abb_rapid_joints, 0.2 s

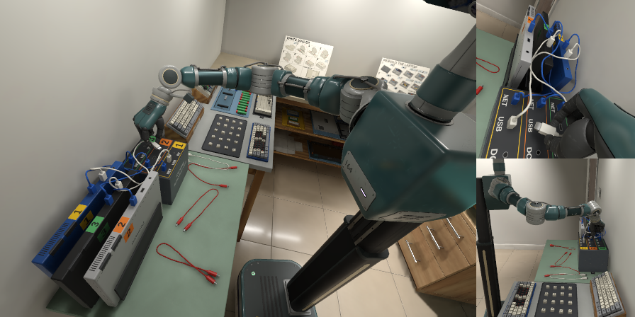R joints 64 52 -64 72 100 -63 -43, 624 -259 201, -4 3 -100, 60 80 0, 4, tips 16 33 124, 16 59 125, 7 45 63, -11 43 56, -22 42 51. Torso joints 793. Base. Camera 440 329 716, -14 -72 -68, -99 4 16
MoveAbsJ [64.5,52.3,-64.3,71.6,100.1,-62.5,-42.8], vmax, fine, tool0;
g_MoveTo 3.8;
Set_thumb [15.6,33.4,123.8];
Set_index [16.4,59.1,125.2];
Set_middle [6.9,45.2,63.0];
Set_ring [-10.5,43.1,55.8];
Set_little [-22.1,41.9,51.0];
Set_torso [792.6];
Set_base [0.0,0.0,0.0];

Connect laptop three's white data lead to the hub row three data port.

MoveAbsJ [64.2,53.3,-64.4,74.9,97.0,-59.8,-44.4], vmax, fine, tool0;
g_MoveTo 0.0;
Set_thumb [16.6,40.1,121.9];
Set_index [17.3,51.7,123.0];
Set_middle [6.8,45.3,63.0];
Set_ring [-10.7,43.4,55.6];
Set_little [-21.3,41.1,50.9];
